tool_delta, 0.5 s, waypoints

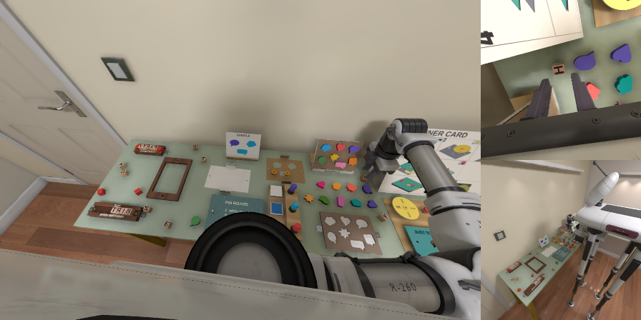R 505 542 330, 14 99 -3, -13 -1 -99, 32. Base. Head 7 54. Camera 604, 0 81 58, 100 0 0

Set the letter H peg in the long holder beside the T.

R503497531499500504500 B500500500
